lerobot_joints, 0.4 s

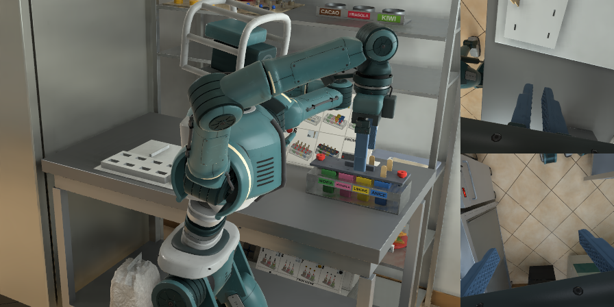R joints -16 141 43 82 -41 108 -153, 387 -294 492, 0 0 -100, 0 100 0, 110. L joints 96 58 82 132 86 91 -20, -103 471 168, 1 0 -100, 17 98 0, 14. Torso joints 420. Base. Camera 520 -1452 930, -30 88 -36, 94 33 2
{"right_j1.pos": -15.7, "right_j2.pos": 141.4, "right_j3.pos": 42.6, "right_j4.pos": 82.0, "right_j5.pos": -41.0, "right_j6.pos": 108.1, "right_j7.pos": -152.6, "right_grip.pos": 100, "left_j1.pos": 95.7, "left_j2.pos": 58.4, "left_j3.pos": 81.9, "left_j4.pos": 131.5, "left_j5.pos": 85.6, "left_j6.pos": 90.9, "left_j7.pos": -20.1, "left_grip.pos": 13, "t1.pos": 420.1, "forward.pos": 0.0, "left.pos": 0.0, "turn_left.pos": 0.0}

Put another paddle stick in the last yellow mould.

{"right_j1.pos": -15.7, "right_j2.pos": 141.4, "right_j3.pos": 42.6, "right_j4.pos": 82.0, "right_j5.pos": -41.0, "right_j6.pos": 108.1, "right_j7.pos": -152.7, "right_grip.pos": 100, "left_j1.pos": 97.5, "left_j2.pos": 79.7, "left_j3.pos": 79.2, "left_j4.pos": 123.2, "left_j5.pos": 87.1, "left_j6.pos": 92.2, "left_j7.pos": -33.1, "left_grip.pos": 13, "t1.pos": 420.1, "forward.pos": 0.0, "left.pos": 0.0, "turn_left.pos": 0.0}
